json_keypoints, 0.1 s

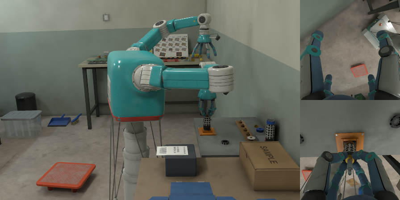R 319 -227 94, 0 0 -100, -88 -48 0, 17, tips 0 -16 123, 15 0 122, 0 15 123, -15 0 122. L 489 275 295, 0 0 -100, 0 -100 0, 126, tips 0 73 123, 73 0 123, 0 -73 123, -73 0 123. Base. Camera -206 -1588 583, 18 95 -28, 98 -19 -4
{"right": {"points": [318.9, -226.7, 214.2, 335.0, -217.7, 94.2, 302.4, -235.6, 94.2], "thumb": [0.0, -15.7, 122.6], "index": [15.0, 0.0, 122.5], "middle": [0.0, 14.9, 122.6], "ring": [-15.1, 0.0, 122.3]}, "left": {"points": [488.9, 274.8, 415.5, 488.9, 201.5, 295.6, 488.7, 347.6, 295.4], "thumb": [0.0, 72.7, 123.1], "index": [72.8, 0.0, 123.1], "middle": [0.0, -72.8, 123.1], "ring": [-72.8, 0.0, 123.1]}, "base": [0.0, 0.0, 0.000]}

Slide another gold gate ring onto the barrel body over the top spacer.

{"right": {"points": [319.4, -227.4, 231.9, 341.2, -215.4, 111.8, 296.9, -239.6, 111.9], "thumb": [0.0, -23.7, 122.6], "index": [24.0, 0.0, 122.5], "middle": [0.0, 23.9, 122.6], "ring": [-24.1, 0.0, 122.3]}, "left": {"points": [489.2, 274.9, 415.3, 489.2, 201.6, 295.5, 489.0, 347.7, 295.2]}}
